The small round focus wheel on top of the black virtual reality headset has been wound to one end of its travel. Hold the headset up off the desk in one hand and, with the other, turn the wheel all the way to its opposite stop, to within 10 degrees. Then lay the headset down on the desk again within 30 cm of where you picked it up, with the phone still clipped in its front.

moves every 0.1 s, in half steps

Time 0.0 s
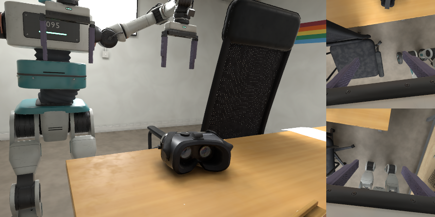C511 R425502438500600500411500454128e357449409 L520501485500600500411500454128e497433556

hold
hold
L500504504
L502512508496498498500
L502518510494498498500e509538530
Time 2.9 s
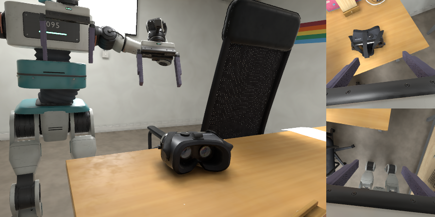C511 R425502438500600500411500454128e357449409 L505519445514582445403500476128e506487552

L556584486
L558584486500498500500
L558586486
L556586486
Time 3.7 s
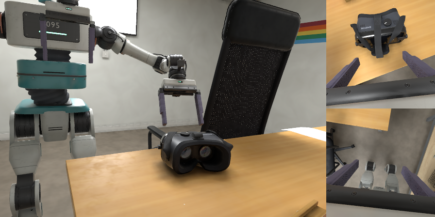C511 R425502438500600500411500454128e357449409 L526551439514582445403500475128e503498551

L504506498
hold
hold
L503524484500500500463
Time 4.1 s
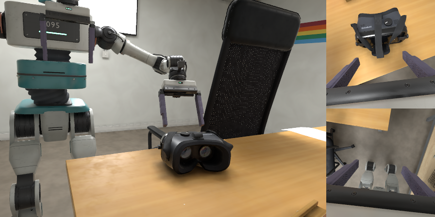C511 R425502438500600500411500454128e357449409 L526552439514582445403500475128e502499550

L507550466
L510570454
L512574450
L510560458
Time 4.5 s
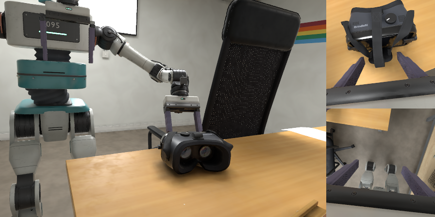C511 R425502438500600500411500454128e357449409 L528567429513582445403499476091e499509540

L507542472
L503520486
hold
L502500500
L500500500500500500460
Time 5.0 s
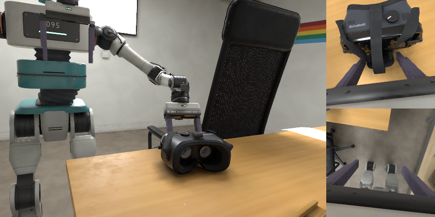C511 R425502438500600500411500454128e357449409 L529571426514582445403500475091e498512535

L500500500500500500460
L500500500500500500460
hold
L500500500500500500460
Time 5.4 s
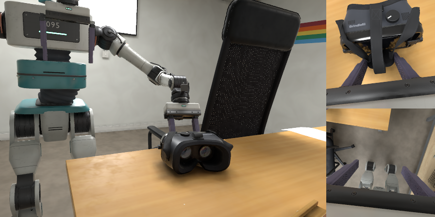C511 R425502438500600500411500454128e357449409 L529571426514582445403500475071e498512535

L500500500500500500490
L500496500498500500490
L500476500498500500490
L500454500498500500490
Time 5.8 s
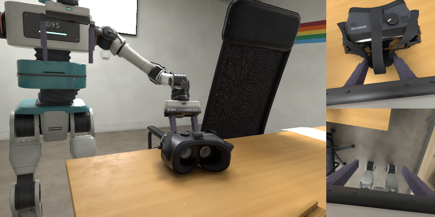C511 R425502438500600500411500454128e357449409 L529568426514582444403500475066e498512536

L500432498498500498490
L502418498496500498490
L502412500496500500490
L500416500496500500490
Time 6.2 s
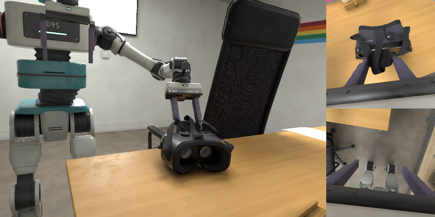C511 R425502438500600500411500454128e357449409 L529549426515580442403500475064e501506537

L500430498496500500490
L500452498498500500490
L500474498
hold
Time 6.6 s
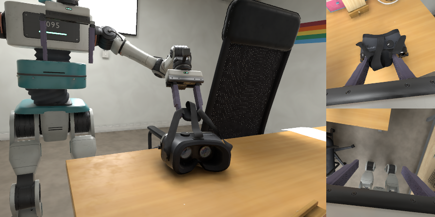C511 R425502438500600500411500454128e357449409 L529540426515579441403500475064e503503537

L500500500498500500500
hold
hold
hold
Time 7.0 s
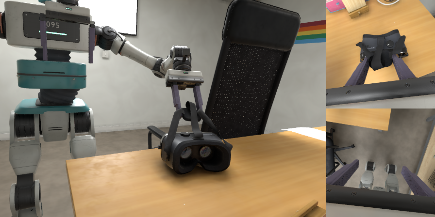C511 R425502438500600500411500454128e357449409 L529541426515579440403500475064e503503538

L505492476
L510484448498500498500
L515478425496500498500
L519476411492500498500
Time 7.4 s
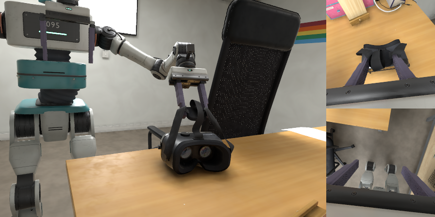C511 R425502438500600500411500454128e357449409 L532537413515577438403499476064e502504527

L521486405492500496500
L519502403490498496500
L519528411490498496500
L519554423490500496500
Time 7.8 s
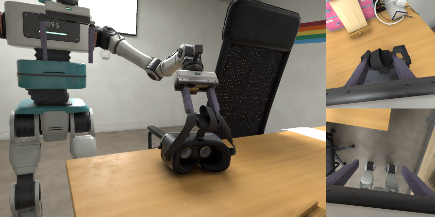C511 R425502438500600500411500454128e357449409 L536540393516573434403499476064e498504507

L518570433488500496500
L514578443488498496500
L510570456492498496500
L509554468494498496527
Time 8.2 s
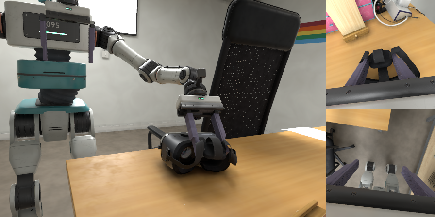C511 R425502438500600500411500454128e357449409 L539555381518568429403499476064e490507495

L505530484
hold
hold
hold
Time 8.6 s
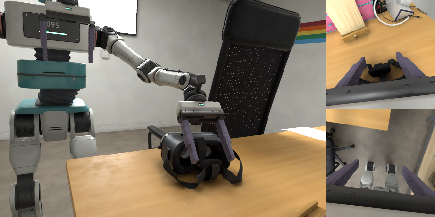C511 R425502438500600500411500454128e357449409 L539557380519567428403500475091e488507493

hold
L500498504
L499480516
L493458534
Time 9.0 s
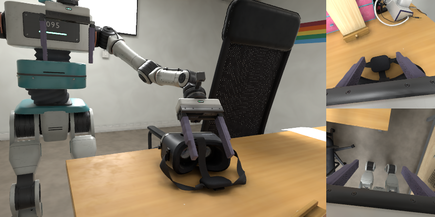C511 R425502438500600500411500454128e357449409 L539554382519567428403500475091e489507495

L488436552e539506575
L484424563500502500537e541496581
L484424565502508498500
L486432561506516494500
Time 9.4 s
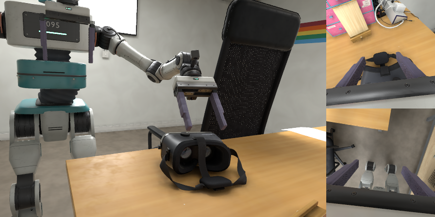C511 R425502438500600500411500454128e357449409 L536538396518567428402503478096e497507512

L488454548510524490500
L491476534511530486500
L495488526511532486500
L497492522511532484500
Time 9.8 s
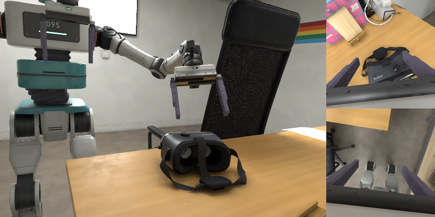C511 R425502438500600500411500454128e357449409 L534533403510572431401514501128e501503518

L499496520511532484500
L499500518513530484500
L501500518513530484500
L501502518511530484500
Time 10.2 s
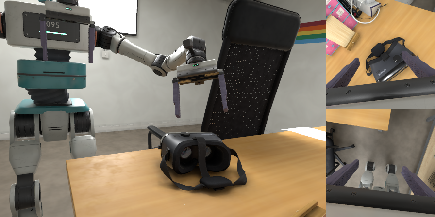C511 R425502438500600500411500454128e357449409 L534533408504577437407526526128e503499518

L501504516511530484500
L501504516511530484500
L499504514511532484500
L501504514513532484500
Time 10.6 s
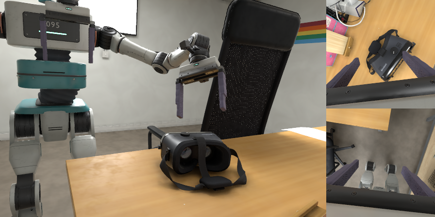C511 R425502438500600500411500454128e357449409 L534534411499583444420533550128e504496516

L501506516513530484500
L501506516511530484500
L503506516511530484500
L503504514511530484500
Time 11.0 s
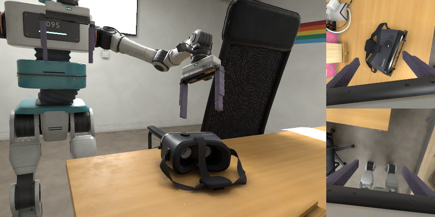C511 R425502438500600500411500454128e357449409 L534535415498588452439537570128e504494513

L501504514511530484500
L503506514511530484500
L503506516511530484500
L503504516511530484500
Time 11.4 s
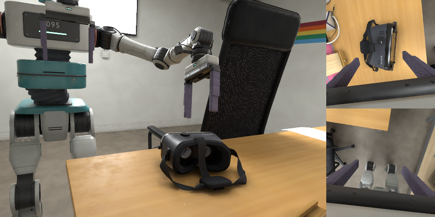C511 R425502438500600500411500454128e357449409 L534536418499592461462536585128e504491511

L502502512509524486500
L502502508508516490500
L502502504504508496500
hold
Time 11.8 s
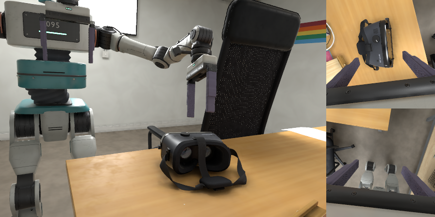C511 R425502438500600500411500454128e357449409 L535536419500594465474534590128e504490510

hold
hold
L500526492
L499552482500498500500
L499572474
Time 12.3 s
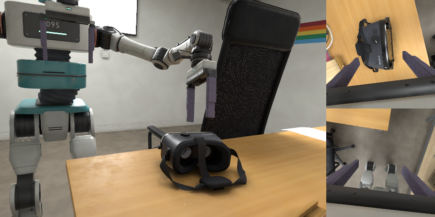C511 R425502438500600500411500454128e357449409 L535542418500594465473534590128e503492508

L501578472
L499572474
L499560476
L501546482
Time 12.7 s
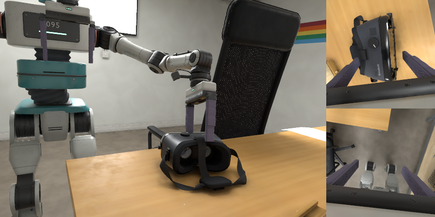C511 R425502438500600500411500454128e357449409 L535558412500594465473534590128e498497501

L500532490500498500496
L490518502502494508500
L478510513505488516492
L473510521505484522500
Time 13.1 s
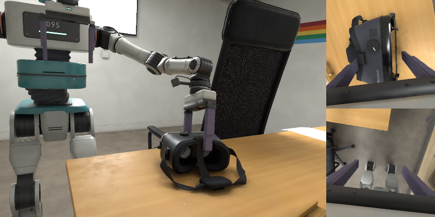C511 R425502438500600500411500454128e357449409 L533562412496594466467531589120e497498499

L469512525505482528496
L467512525505482530500
L467510523503482530495
L467510523501482530500
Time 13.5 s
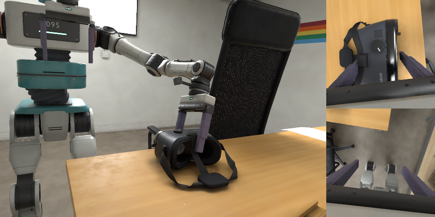C511 R425502438500600500411500454128e357449409 L525565417480592467449519584111e497500501

L467508519499482528496
L469508517499482528500
L473506515497482528496e505514526
L475508515497484526500
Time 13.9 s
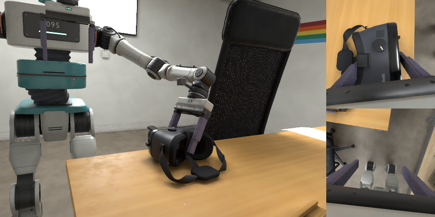C511 R425502438500600500411500454128e357449409 L519566421466586462435507575103e498504507

L480506513497486522500
L488502506498492512500
L496500500
hold
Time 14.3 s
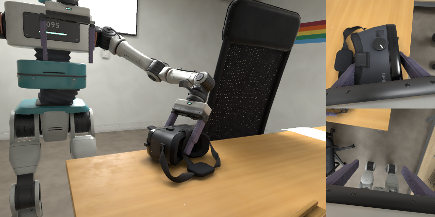C511 R425502438500600500411500454128e357449409 L516567422461582458429502571103e498506510

hold
L500500500
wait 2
R500500500500530500500 L502500496498500500500
R500500500500568500500 L504498492496500498460
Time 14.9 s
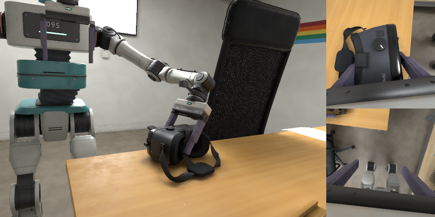C511 R425502438500600500407500462128e357449409 L516567422461582458429502571103e498506510

R500500500500560500500 L502496492496500496460
R500500500500526500500 L500498498498500498460
hold
L502500500500500500460
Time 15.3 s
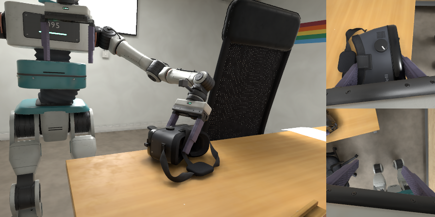C511 R425502438500600500401500489128e357447409 L516567421462581457430504571092e498506511

L502502500500500500490
R500500500500502500460 L500500500500500500490
R500500500500530500460 L498490496500500498490
R500500500500566500460 L492472492
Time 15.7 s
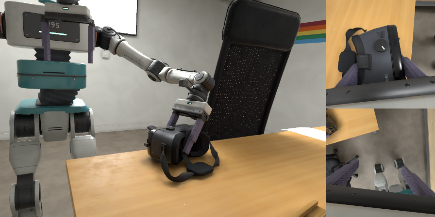C511 R425502438500600500400500499122e356447410 L516567421462582457429504571092e498506511

R510500490498566496460 L486446487
R523500473498540494460 L479426483
R535502459496524490460 L467420473496496500500
R546504446492524488479 L455422462492492498500
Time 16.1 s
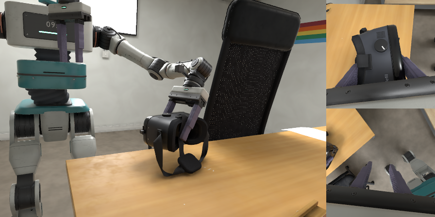C511 R430502433504600498406504534042e357446410 L511553416463582455428506570092e499504512

R550504442491528486500 L444430452488488496500
R552504440491528486500 L440442444484484495500
R552504440489528486500 L434452438480482493500e496512510
R552502440489528486500 L430456437478480493500
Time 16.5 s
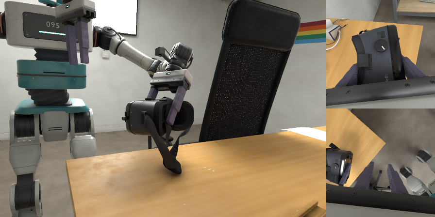C511 R441503419512599489417516553041e360446412 L499540404474577442421518559092e499506514

R552502440489528484500 L428462437478480493500
R552502440489528484500 L430464435478480493500
R550502440491528486500 L434468440480480493500
R550502440491528486500 L442470448482482493500
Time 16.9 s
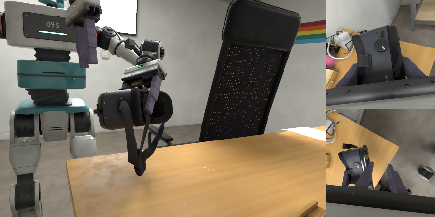C511 R453504406518596480432527568041e366447414 L483533390490568427415532541092e495510510

R550502440489528486500 L455474460484486495500
R550502440489528486500 L467480469488490496500
R544502450491524486500 L479488483492494498500
R533502463494518490500
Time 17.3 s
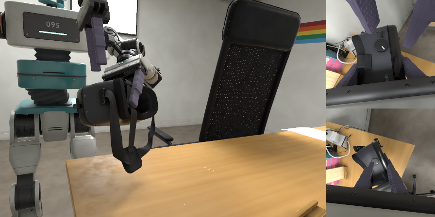C511 R463504393522593470451538579041e374450419 L476529383499561421413538530092e491514505

R517500477496510494500
hold
hold
hold
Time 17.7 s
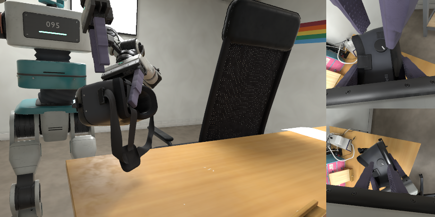C511 R466504390523592467456540580041e376450421 L475529383499561420413538530091e491514505

hold
hold
R500498502
hold
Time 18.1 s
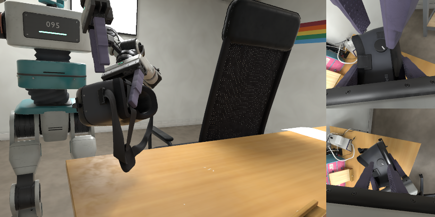C511 R466504391523591467455540580041e376450421 L476529383499561421413538530091e491514505

hold
hold
hold
R506524494500500498500
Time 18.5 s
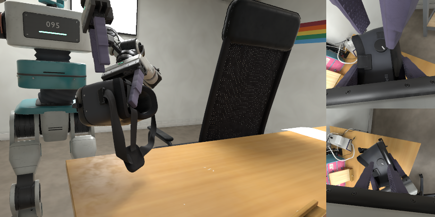C511 R466504391523591467455540580041e376450421 L476529383499561421413538530091e491514505

R511548486
R511548484500500498500
R510530490
R504514496
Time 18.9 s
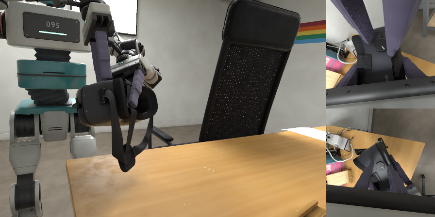C511 R468513388524591467456541580041e377456421 L476529383499561421413538531091e491514505

hold
R500500500
R500500500500500500460
hold
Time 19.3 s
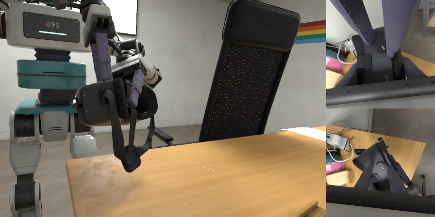C511 R468514388524591467456541580041e377456421 L476529383499561421413538530091e491514505

hold
hold
hold
hold
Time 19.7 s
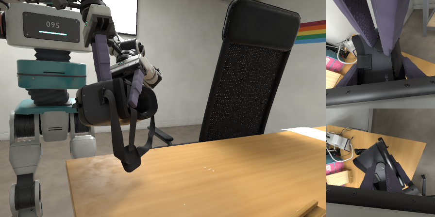C511 R468514387524591467456541580027e377456421 L475529383499561421413538531091e491514506

R500498502498494502500
R500498502490468512500
R500500502483438523500
R500500502479418529500
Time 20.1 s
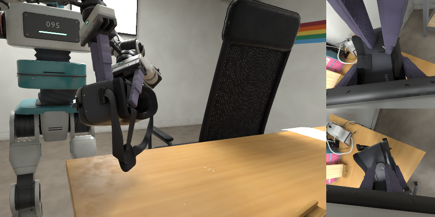C511 R468514388524591466434541563027e377456421 L476529383499560420413538530091e491514506

R498500500477410533500
R498498500475406535500 L498496500
R500498500475406535500
R500500502475406535500
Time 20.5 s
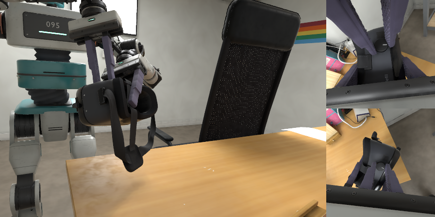C511 R468514388524591467403525497027e377455421 L476529383499561420413538530091e491514505

R500500502475406535500
R500500502475406535500
R500498502475408533500
R500500502479420529500
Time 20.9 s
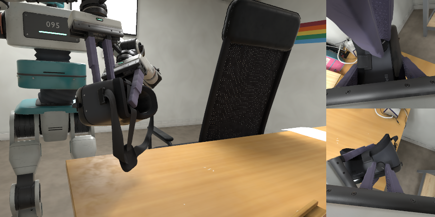C511 R468514388524591466428494431027e377455421 L476529383499561420413538530091e491514506

R500500502485440523500
R502500502492466512500
R502500502498488504511
hold
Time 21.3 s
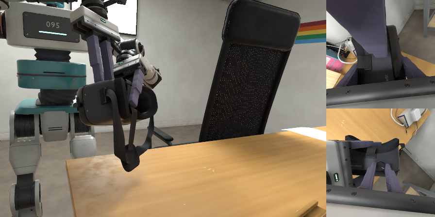C511 R468514388524591467451482415027e378455421 L476529383499560420412538530091e491514506

hold
hold
hold
R498498498
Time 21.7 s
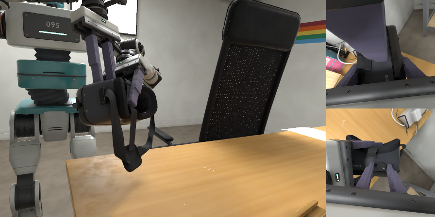C511 R468514388524591467452482414038e378455422 L475529383499561420413538531091e491514505

R496494500
R492472508
R487454516
R491464514
